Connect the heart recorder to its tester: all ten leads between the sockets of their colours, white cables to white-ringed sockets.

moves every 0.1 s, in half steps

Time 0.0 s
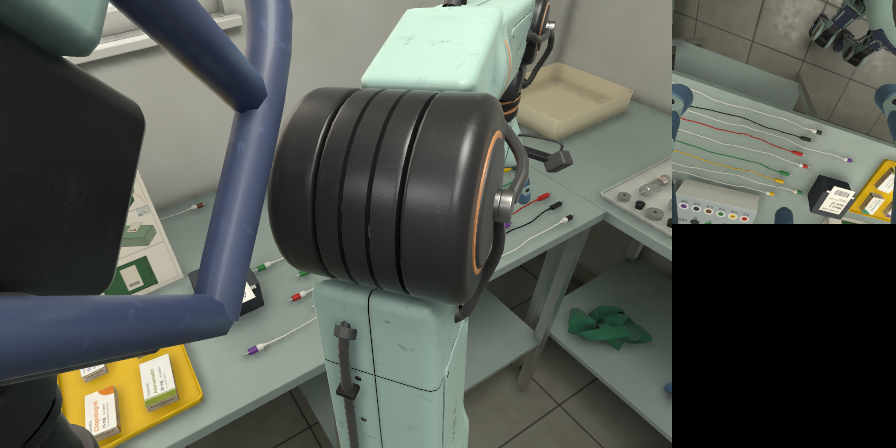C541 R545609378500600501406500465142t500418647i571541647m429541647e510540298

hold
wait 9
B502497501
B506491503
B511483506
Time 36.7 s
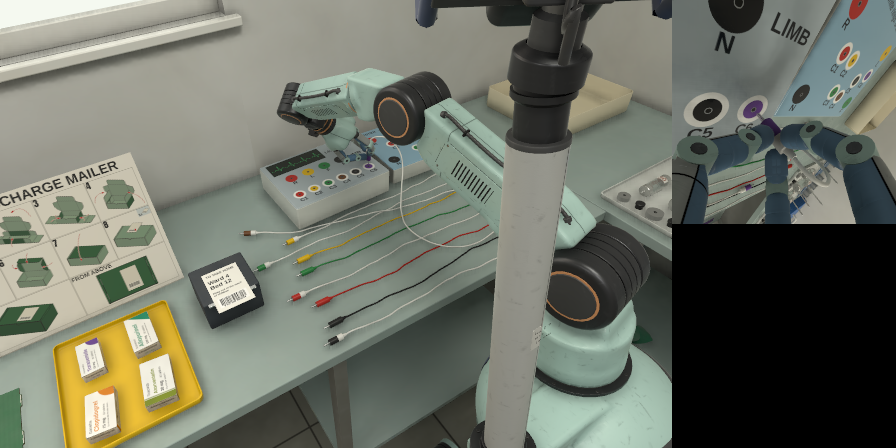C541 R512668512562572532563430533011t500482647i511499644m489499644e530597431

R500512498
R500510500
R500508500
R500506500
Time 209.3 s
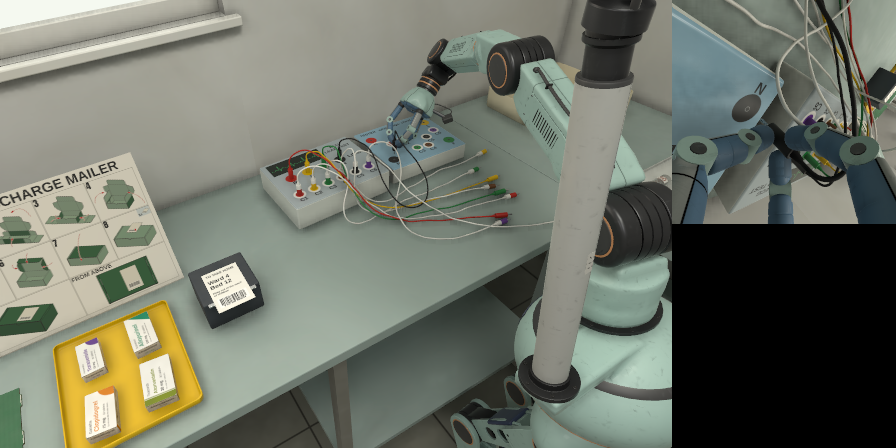C541 R533671528445568452445427459011t500482646i512503645m489502644e589602478

R500520502
R498518502498500504500
R498512500
R500510500
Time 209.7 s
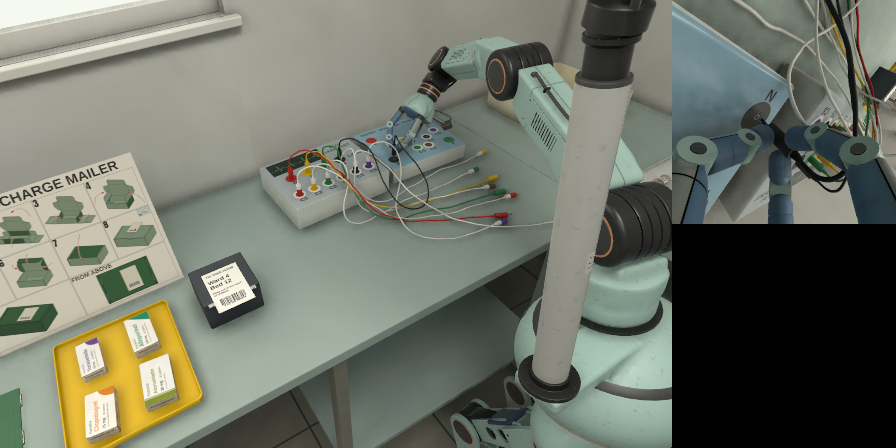C541 R533675528443566451447425460011t500482646i512503645m489502644e589605479

R500508500
R500508500
hold
hold
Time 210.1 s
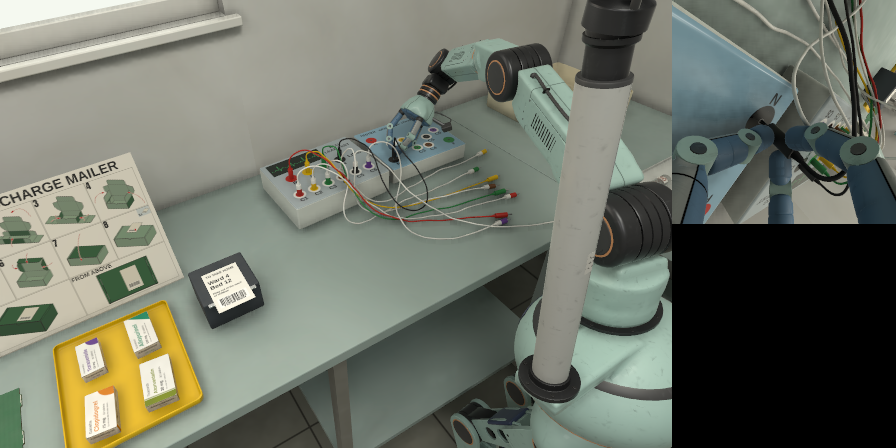C541 R533676528443566451447425460011t500482646i512503645m489503644e589606480

hold
R500506500
R502510502
R502512502
R500514500
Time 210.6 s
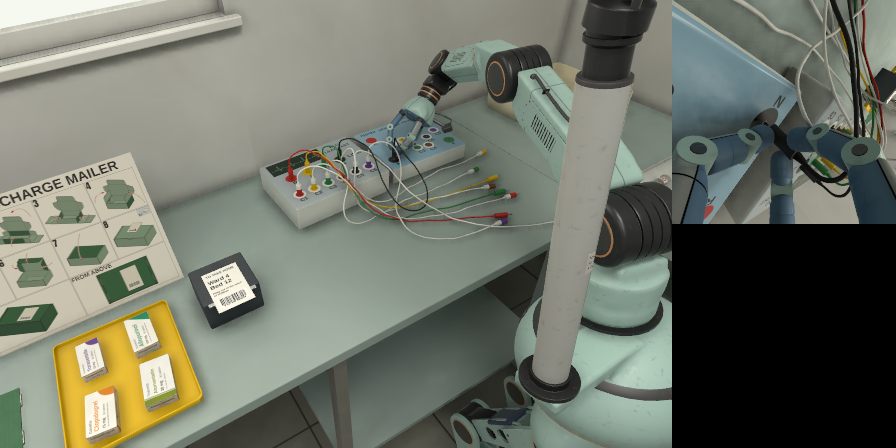C541 R533677529443566451447425460012t500482646i512505645m489504645e589607480

R500512500
hold
hold
hold
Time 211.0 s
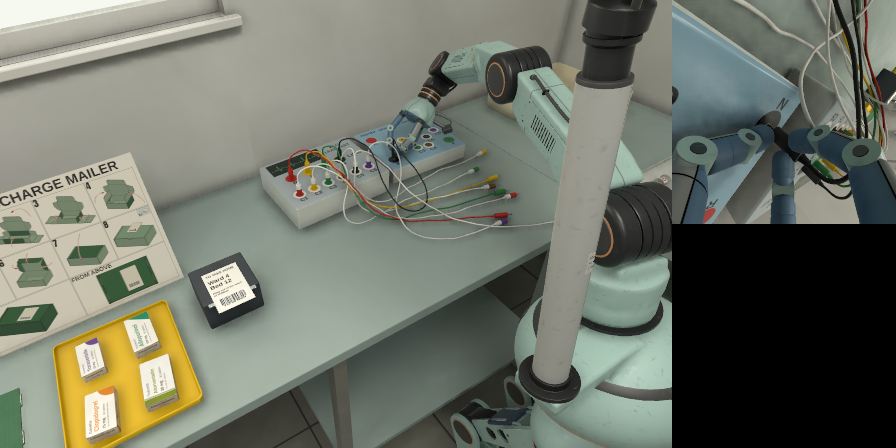C541 R533678529443566451448425460011t500482646i511506645m490505644e589607480

R498496498
R498488498
R498482498
R500480500
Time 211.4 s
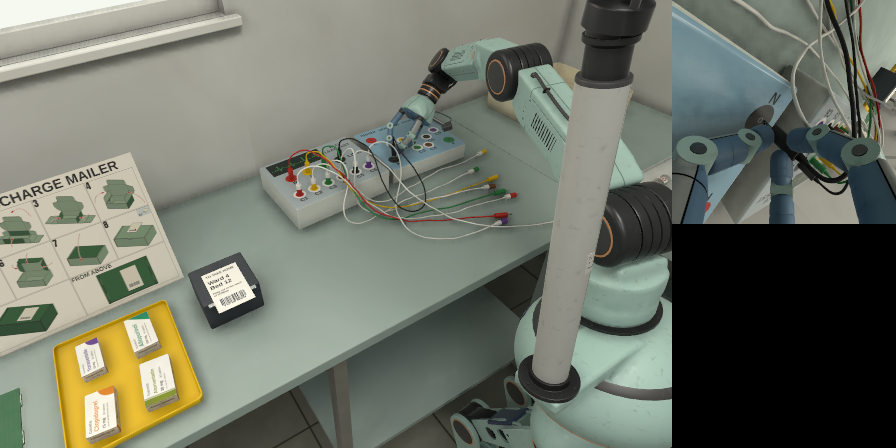C541 R533676528443566451447425460011t500482646i511505645m490503644e589606480

R500480500
R500480500
R498488500
hold
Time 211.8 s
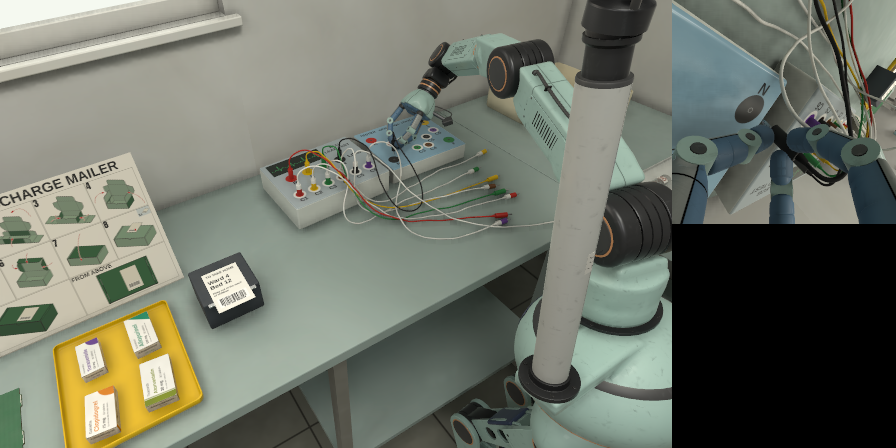C541 R533672528443566451447425460011t500482646i511505645m490503644e589604479

R500500500
hold
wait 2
R507470493503500494500
R521444486509502485500
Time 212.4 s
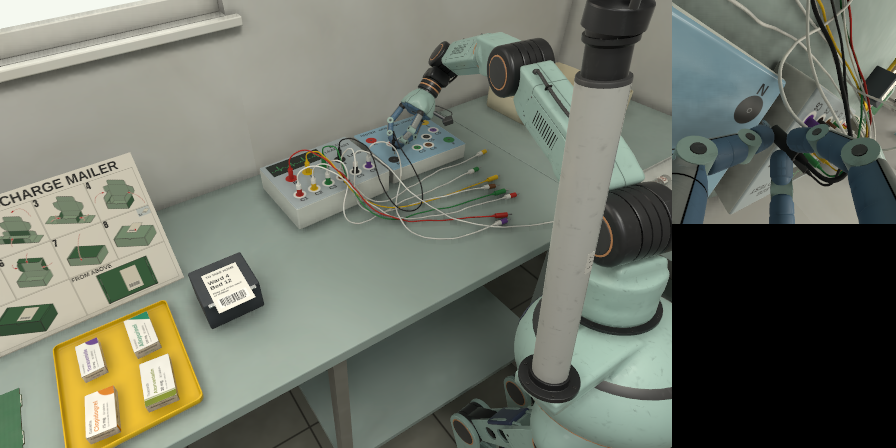C541 R534670528444567452446426460011t500482646i511505645m490503644e590601478

R549444466516504475500
R577462445521504464500
R593470434524504458500
R598478429526504456500
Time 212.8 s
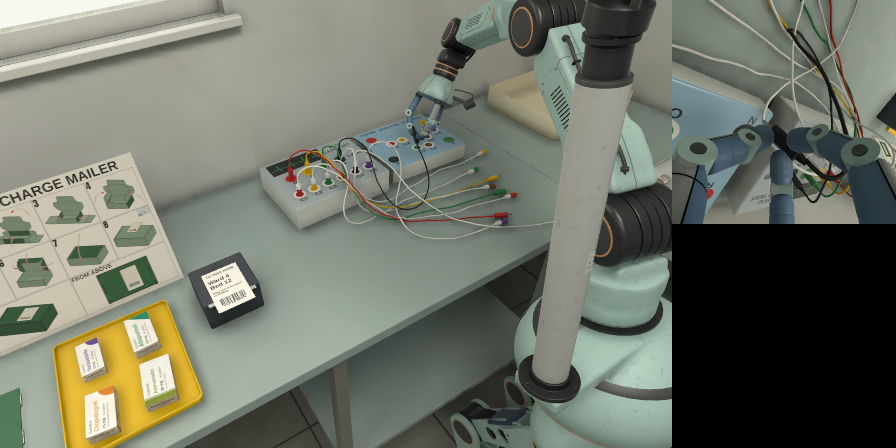C541 R546661520457582463432444454011t500482646i511505645m490503644e593573463

R600488429528504453500
R600494431528504453500
R598498431526504454500
R598502431526504452500
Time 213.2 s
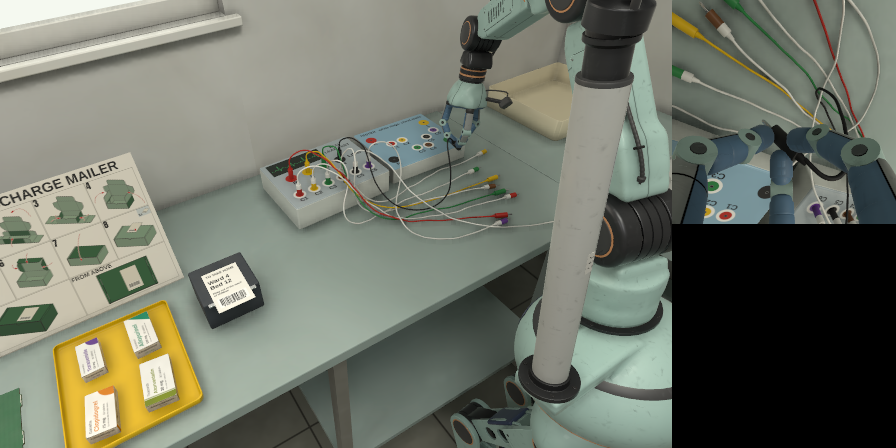C541 R569660506486598483417479449010t500482646i511505645m490503644e597554441

R598506431528504451500
R597510433528504451500
R595514435526506454500
R593522438526506454500
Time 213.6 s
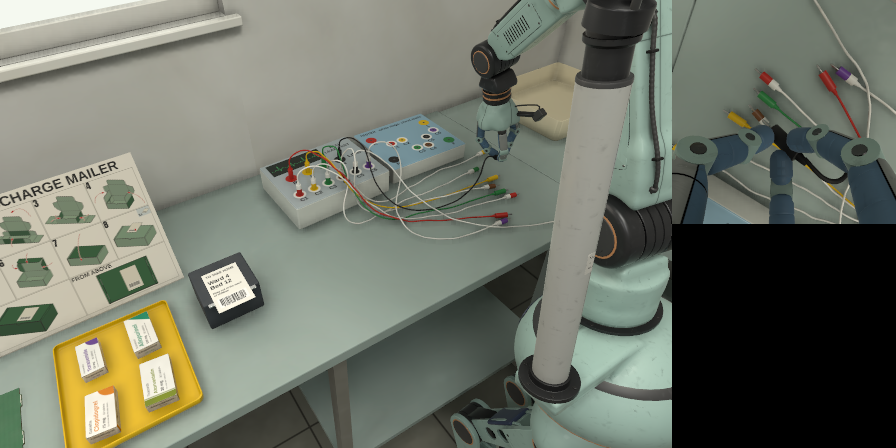C541 R594662490523597506415523453010t500482646i511505645m490503644e600545423

R585534440526506454500
R576546447524504458500
R562562456523504464500
R549576466519504468500
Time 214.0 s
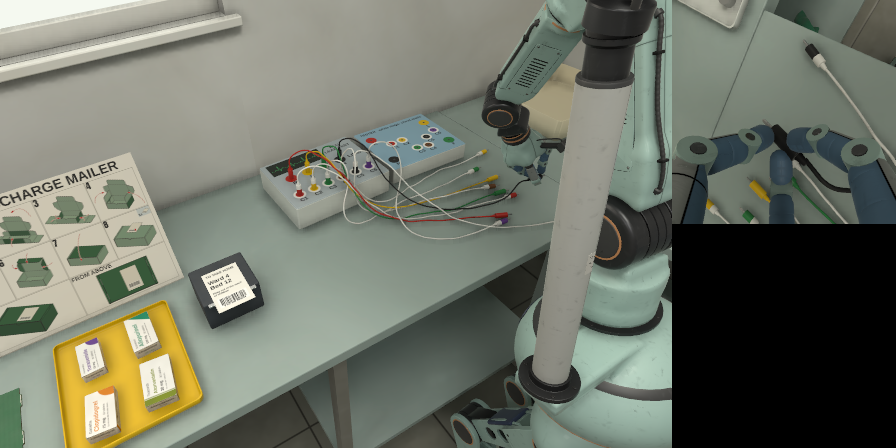C541 R612671479551583521425555463010t500482646i511505645m490503644e598545423

R536580475516502473500
R528576479514502479500
R519560486509502487500
R509544493503500494500
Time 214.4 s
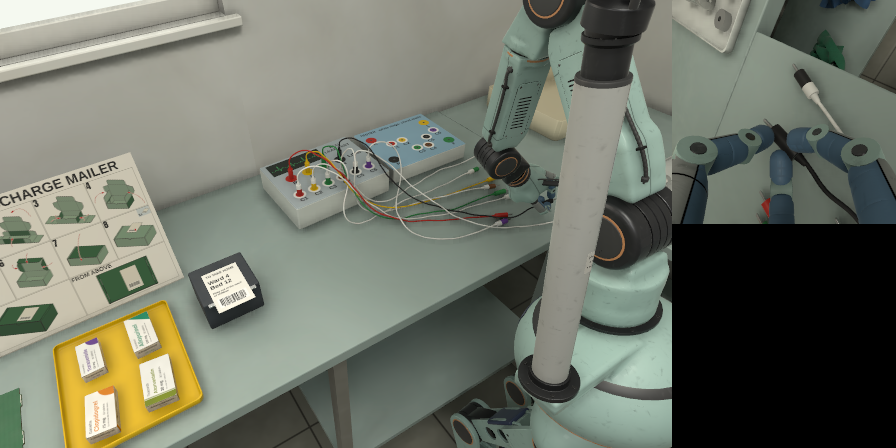C541 R618686475563572528434569470010t500482646i511505645m490503644e587557441

R504534498502500498500
R500528500
R500524500
R500518500
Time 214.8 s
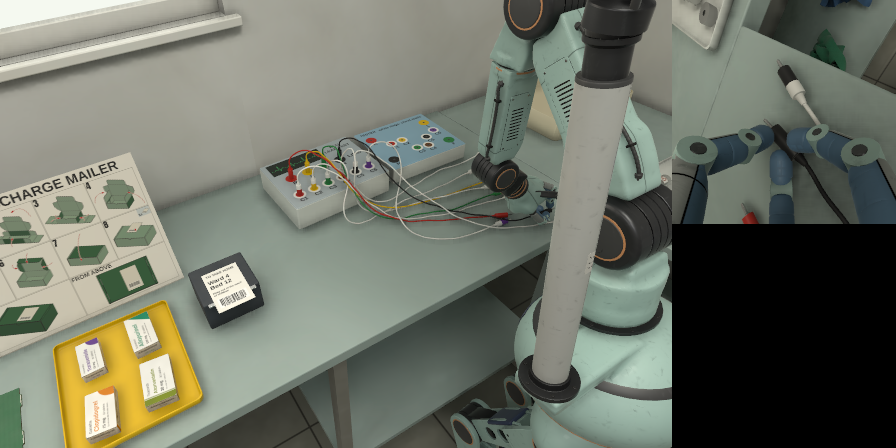C541 R619693474565571528436571471010t500482646i511505645m490503644e583563448

R500510500
hold
hold
hold
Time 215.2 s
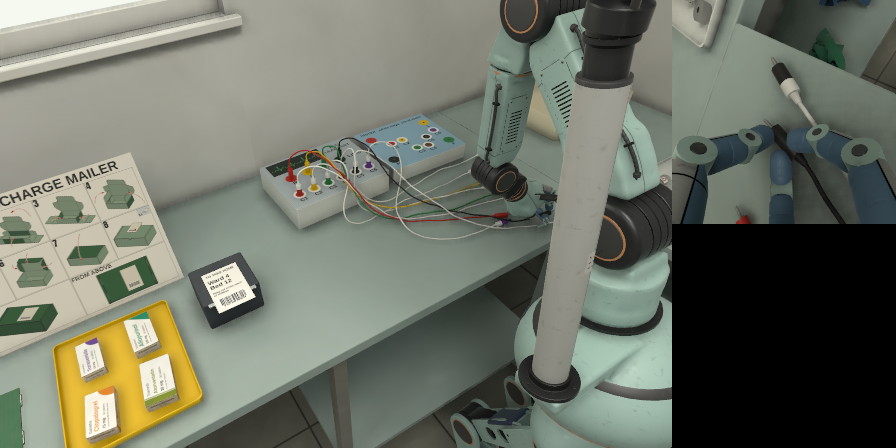C541 R619695474565571528435571471010t500482646i511505645m490503644e583564449

hold
hold
R500498502
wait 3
Ri494499497m506499497
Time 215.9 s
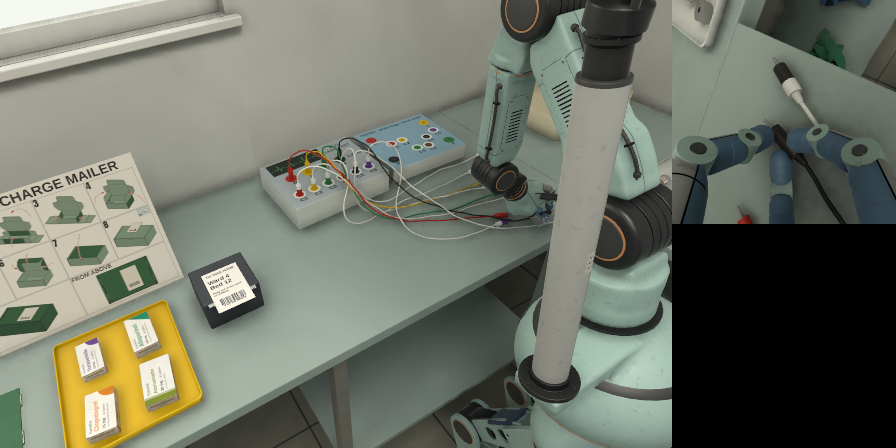C541 R619694475565571528435571471010t500482646i511505645m490503644e583564448

Ri499500500m501500500
Rt500498500i502501500m498501500
Rt500495500i504502500m496503500
Rt500495500i506504500m493506501
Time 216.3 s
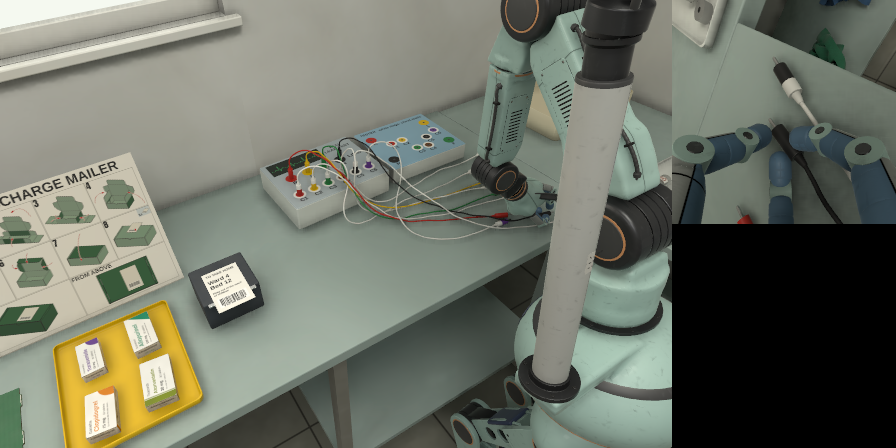C541 R619694475565571528435571471016t500479647i514506645m487504644e583564448

Ri507505501m492507502
Rm494506502
hold
Ri502502501
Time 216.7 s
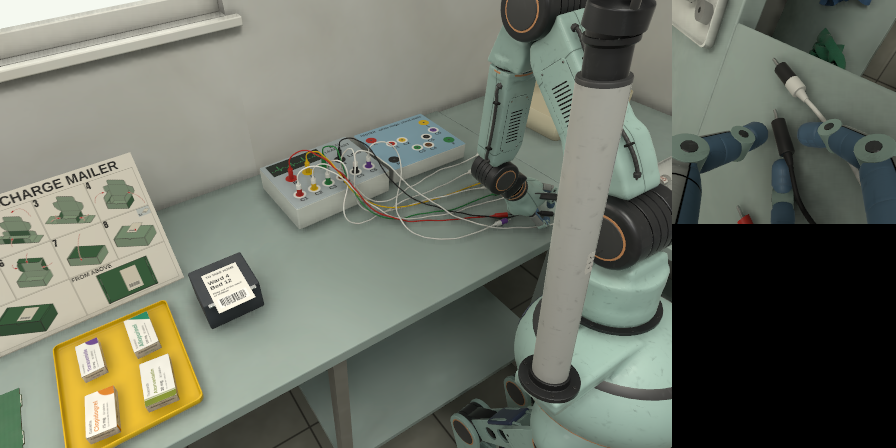C541 R619694475565571528435571471027t500477647i519510646m481509646e583564448

R500500500m498503501
R498492498i502503501
R496482496m498503501
R492474499500506500500i501501501
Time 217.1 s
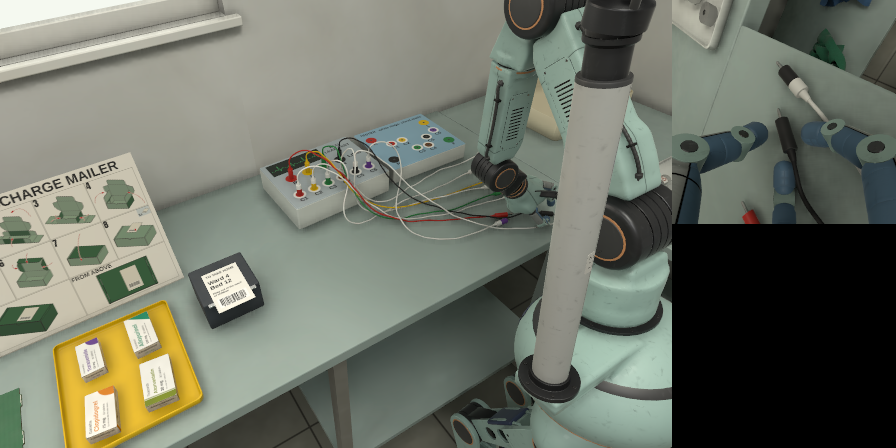C541 R619692474565571528435571471031t500477647i520512646m480512647e583562447

R486468501500514500500m500500501
R480472504500526500500i499499500m500499500
R474480504500538498500
R472486506500544498500
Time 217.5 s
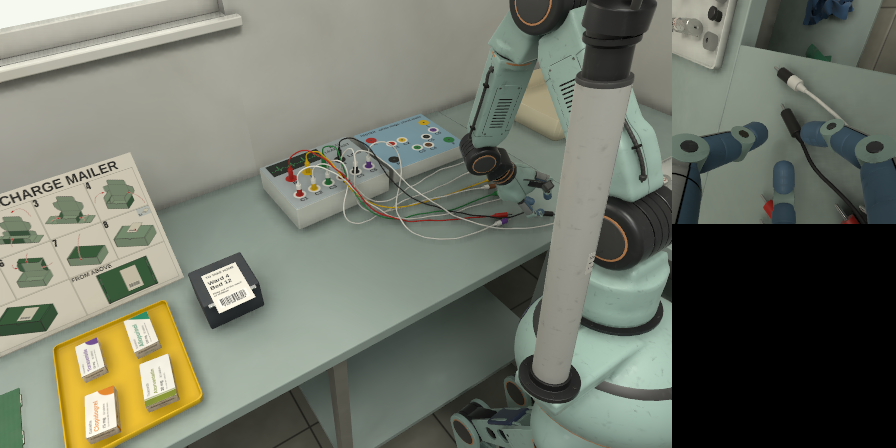C541 R615687474569571516431571484030t500477647i520512647m480512647e584559443

R470488507502546500500
R478490504502536500500
R490496503500518500500
hold
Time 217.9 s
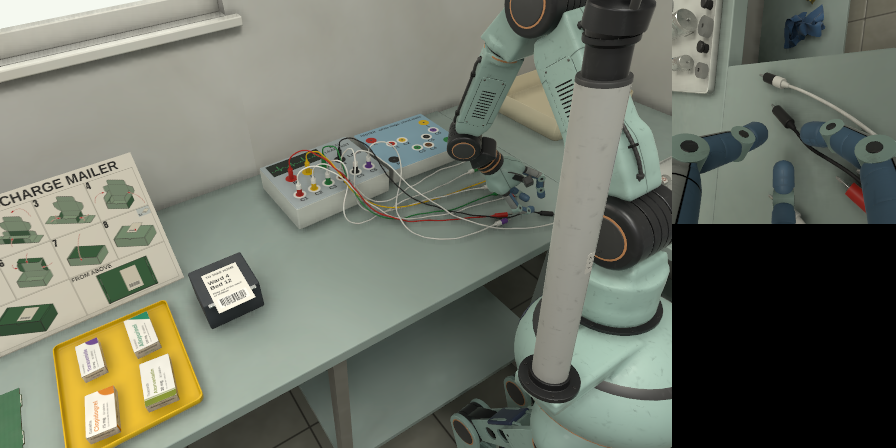C541 R610685475571571499430571502030t500477647i520512647m480511647e583561445

hold
hold
R518512500t500505500i496497500m505498500
R534524503
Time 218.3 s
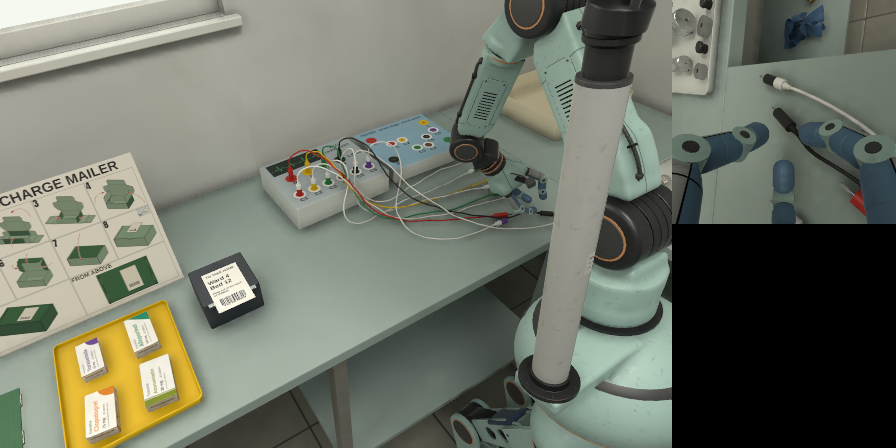C541 R611686475571570499430571502028t500478647i519511647m480511647e583561446

R541528504498498502500t500503500i498499500m502499500
R537528507t500507497i491495496m509495496
R530528503t500501500i499500500m501499500
R520526502t500505498i492496497m507496497
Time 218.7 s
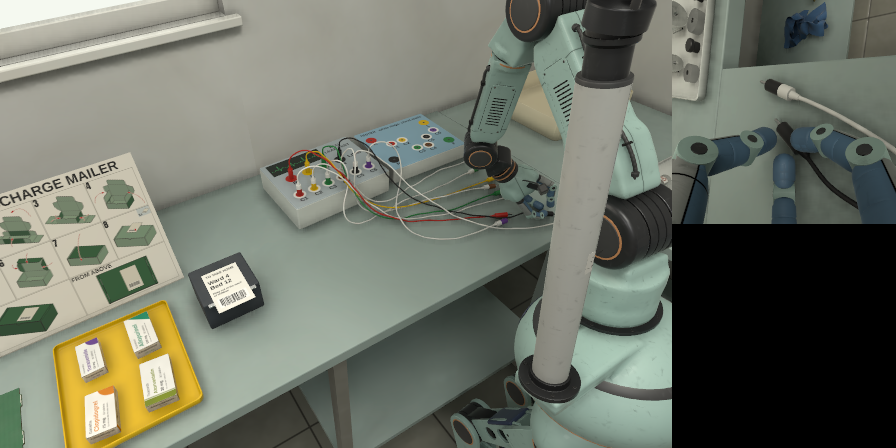C541 R620693476570571499429570501015t500484645i513508645m487508645e586565451

R510522501t500508496i489494494m511494494
R504518502t500498501i502501501m498501501
R502516500i505504503m495504503
R502518500i506507504m494507504
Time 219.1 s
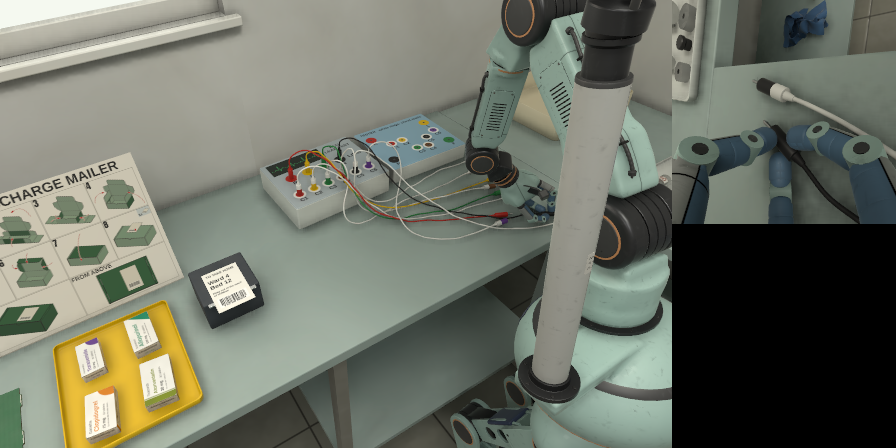C541 R621696476570571499429570501012t500485645i513504644m487504644e585568454

R502514500i504507503m495508503
Ri506509504m494509504
Ri507510505m493510505
Ri507511505m492511505
Ri489499498m511499498
Ri482498492m518498492
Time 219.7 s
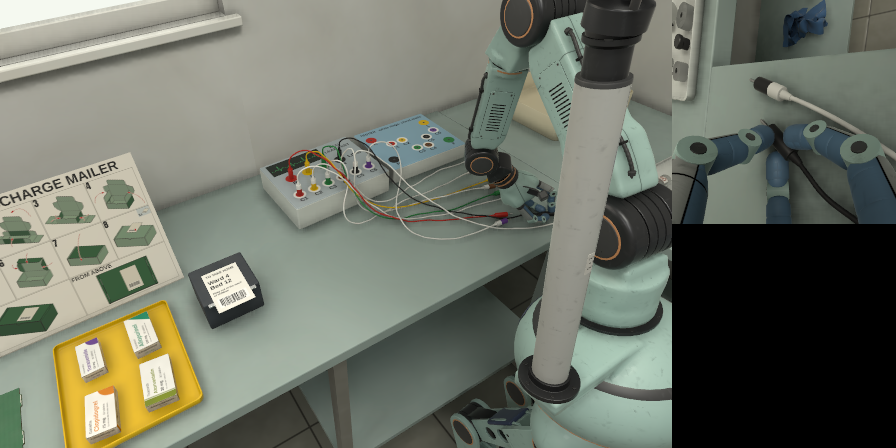C541 R620696476570571499429570501011t500482646i512500644m488500644e585568455

Rm517498493
Ri484501493m515501494
Rt500501500m515502494
Ri485502494
Rm515503495
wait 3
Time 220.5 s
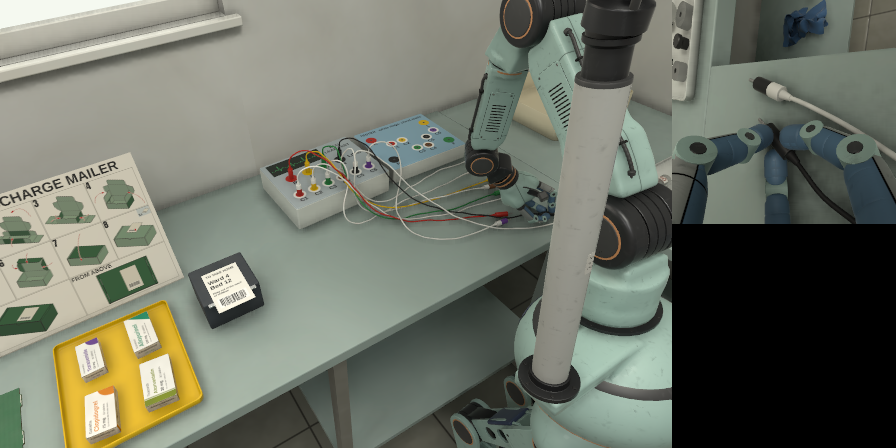C541 R621697476570571499429571501011t500482647i511499643m489499643e585569455

R502500500
R500492500
R500484498
R498478498i485499493m515500493
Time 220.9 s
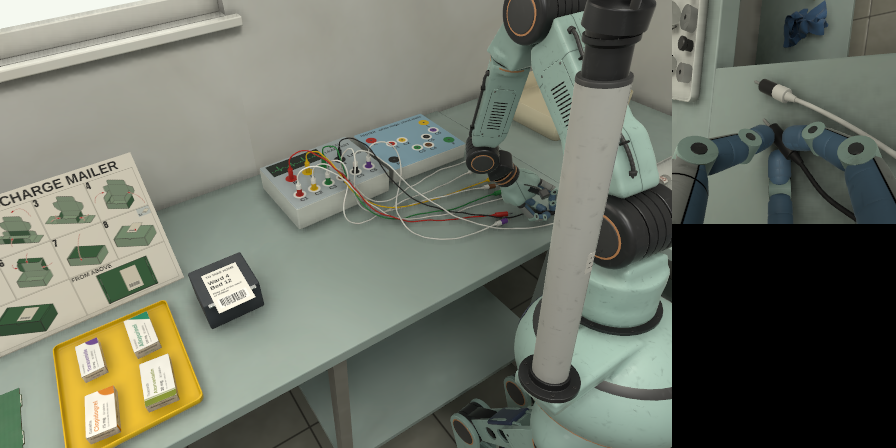C541 R621694476570571499429570501011t500483647i511501644m489503645e585567454

R498470500m516498492
R500468500m516496491
R500478500
R500492500i485500493
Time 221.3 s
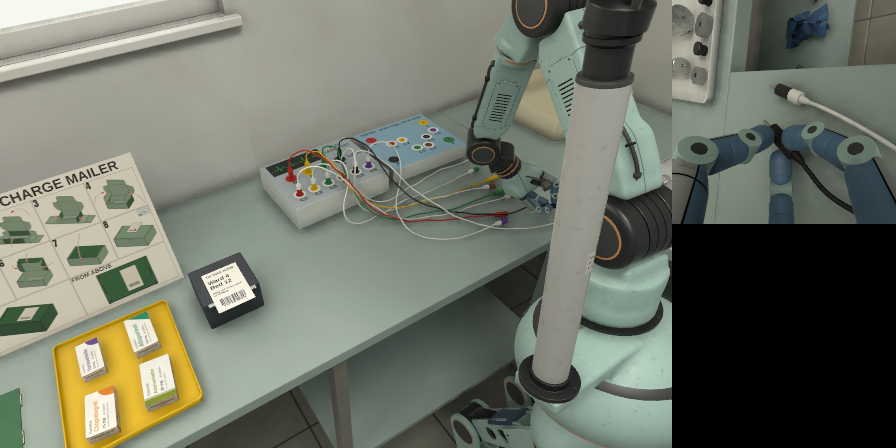C541 R621689476570571499429570501010t500483647i511501644m489503645e587563450

hold
hold
hold
hold
R481476514495496512500
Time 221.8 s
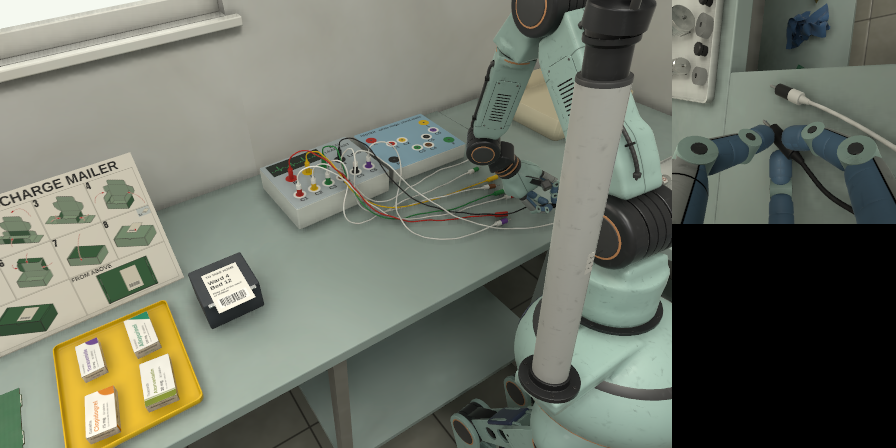C541 R621689476570571499429570501010t500483647i511501644m489503645e587563449

R460448526490490525500
R445426535487488537500
R435420542484486544500
R426420551482484548500
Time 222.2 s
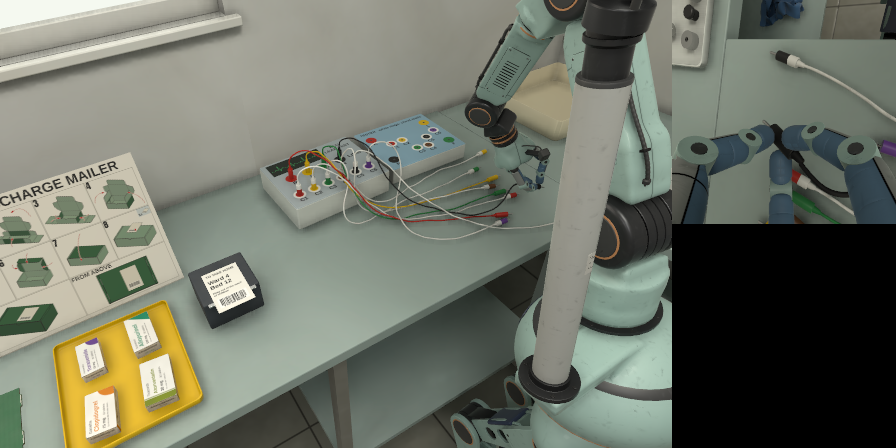C541 R609675483550586497414550488010t500483647i511501644m489503645e594552436

R419426555482484550500
R411440560482484552500
R407454562480484552500
R401468567480482552500
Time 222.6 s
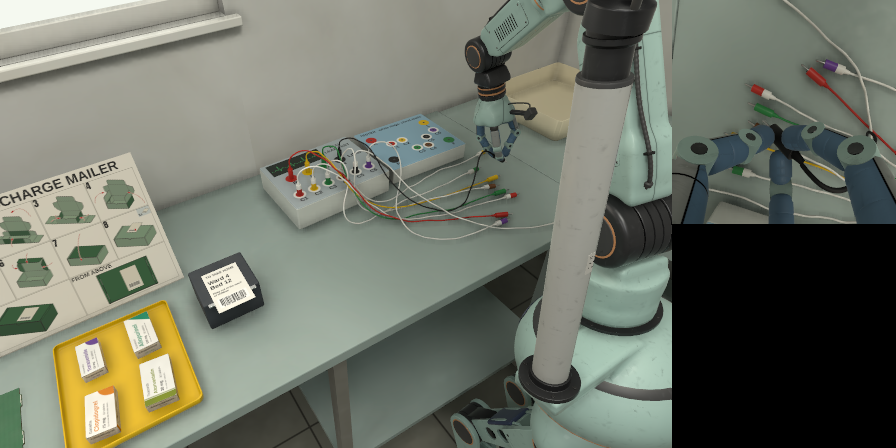C541 R588662495516598488405513472010t500483647i511501644m489503645e597550434

R401484567480484552500
R399496567482484552500
R398504569482484550500
R398512569482484548500
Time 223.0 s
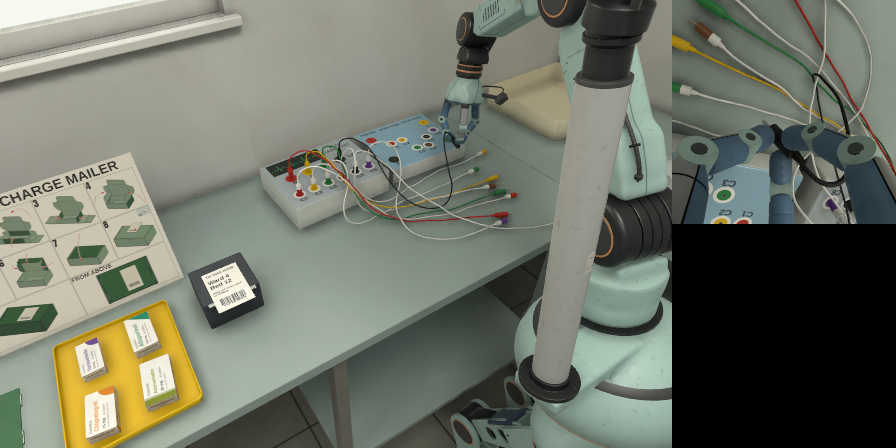C541 R565659509483595475412474461010t500483647i511501644m489503645e595560450

R401518567484486548500
R405522563484488546500
R411528558486488541500
R422540551487490535500
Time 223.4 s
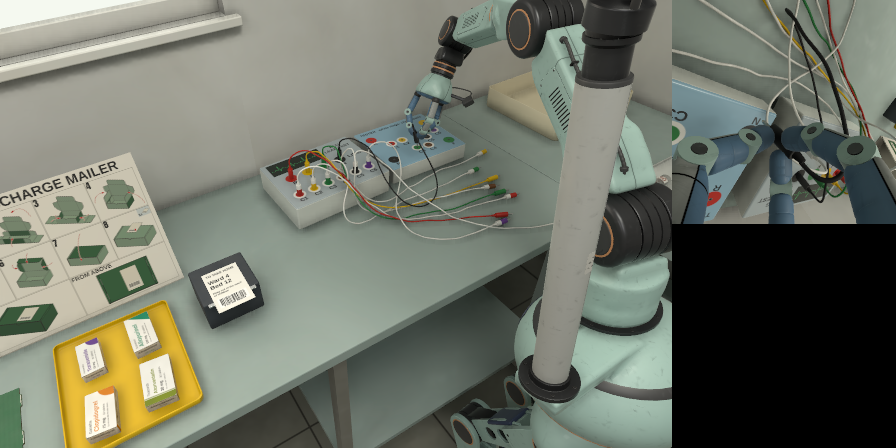C541 R544662523458582461430443457009t500483647i511501644m490503645e591581468

R436552544490492527500
R460552526493496517500
R481544512497500508500
R496526502
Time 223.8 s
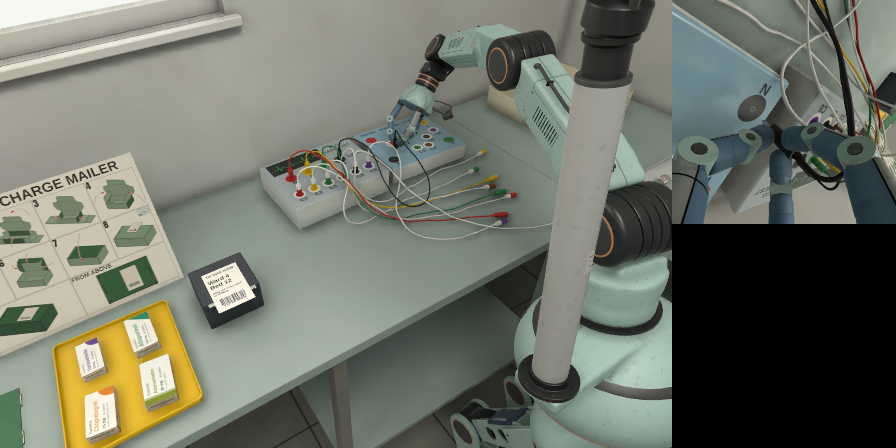C541 R533671529449573455440432457009t500483647i511501644m490503645e588599477

hold
hold
hold
hold
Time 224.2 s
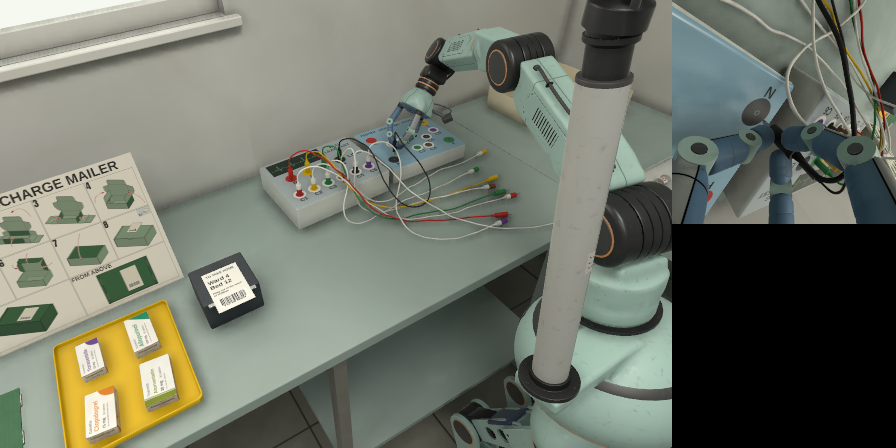C541 R534672529449573455440432458009t500483647i511501644m490503645e588600477

R498508500502500500500
R498516498504500498500
R498516498
R498512500502500498500
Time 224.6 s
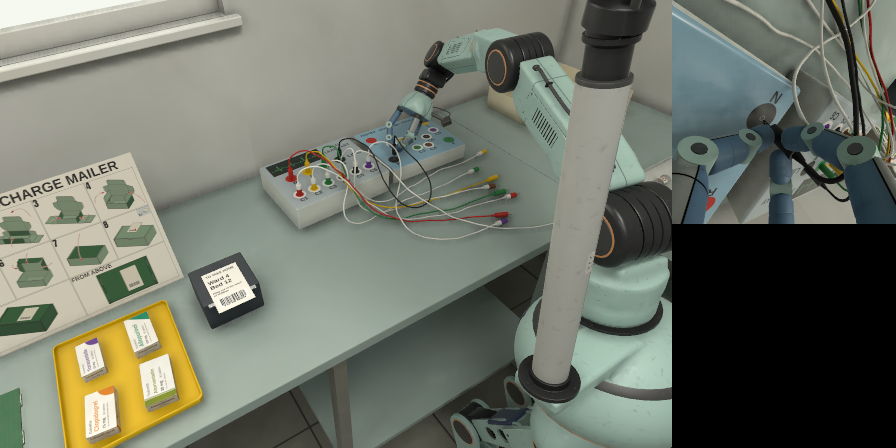C541 R533675528449574456440433456009t500483647i511501644m490503645e588599477

R500512500
R500510500
hold
hold
hold
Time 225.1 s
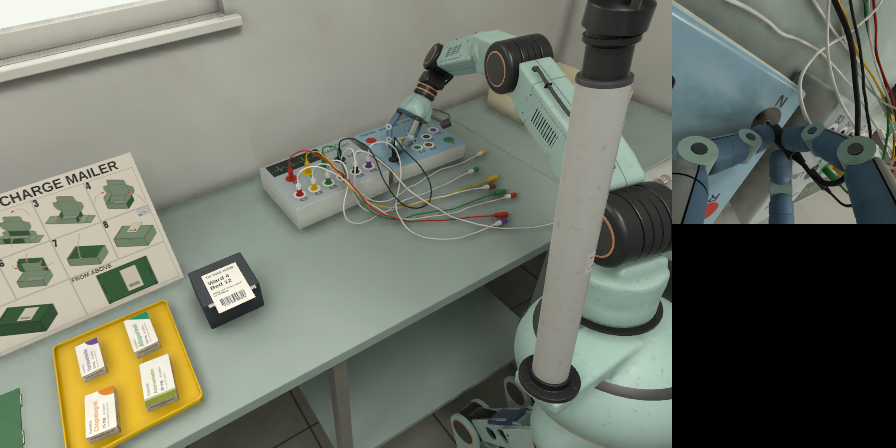C541 R533676529450575457439434456009t500483647i510501644m490503645e587600477

R500506500
R500510500
R502514500
R502514502
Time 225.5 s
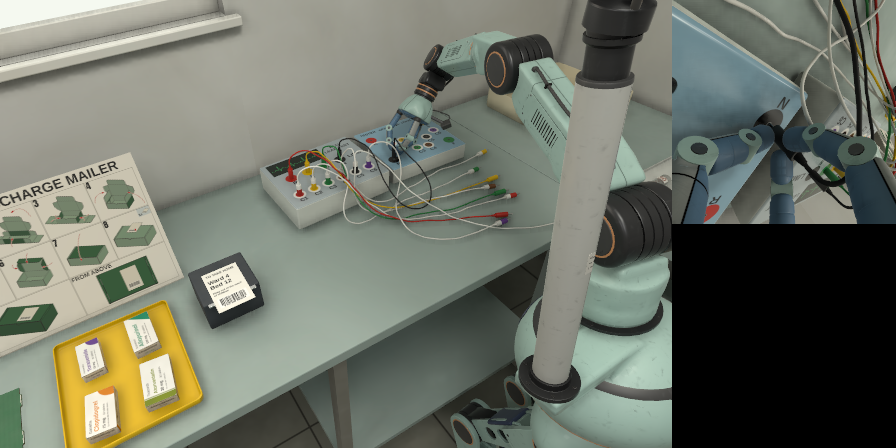C541 R533677529450575457439434456010t500483647i510502644m490503645e587601477

R500512500
hold
hold
hold
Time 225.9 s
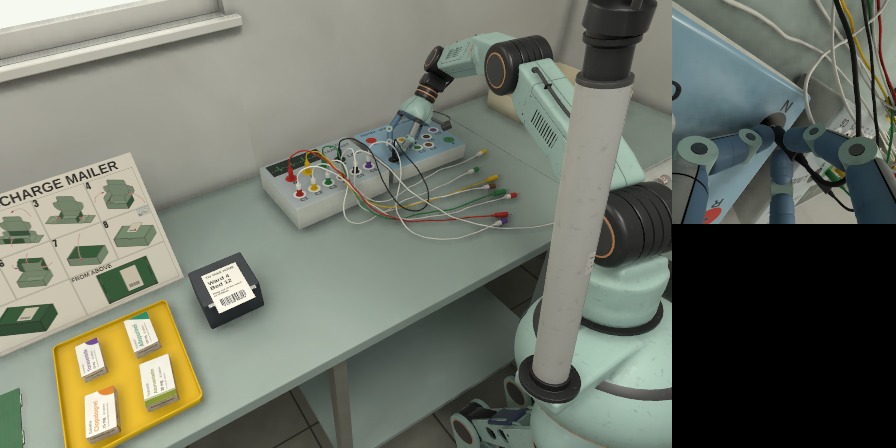C541 R534678529450575457439434456009t500483647i510503644m490503644e587601477

R498504500i493499497m508498496
R498500500502500498500i499500500m501500500
R498492496513500485500t500498500i502501500m498501500
R493486495525500468500i502502500m498501500
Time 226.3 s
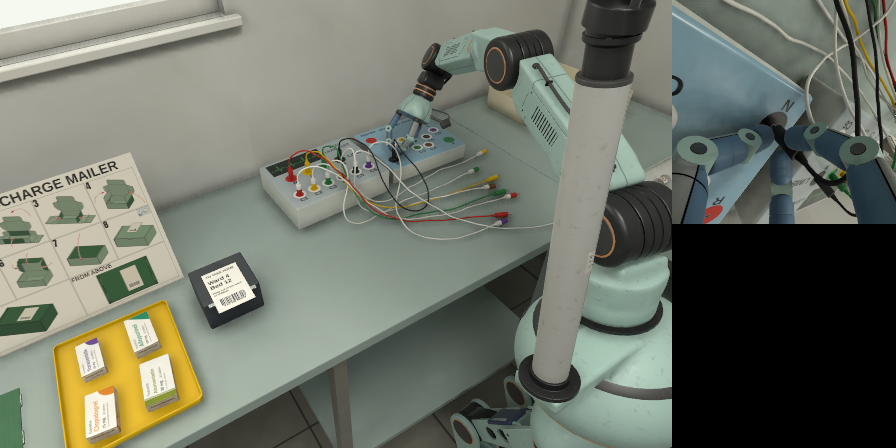C541 R533677529456581462434442452012t500482647i512503645m489504645e587598476

R491480493533500459500
R491480493535500459500m499501500
R492482495535500459500m500501500
R493484495533500463500m500501500
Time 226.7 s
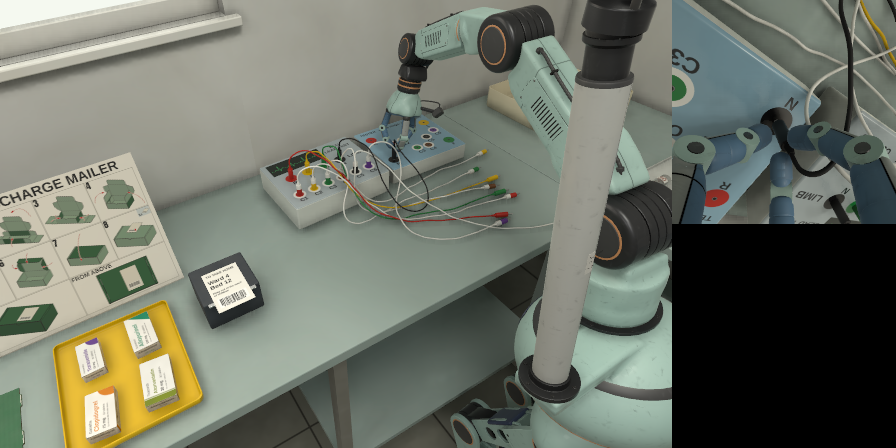C541 R532674528482597485422477442015t500481647i513504644m487505645e580583465

R494488499520500476500i502502501m498503501
R498494500507500491500i503503501m497504501
Ri503504502m497504501
Rm497503501
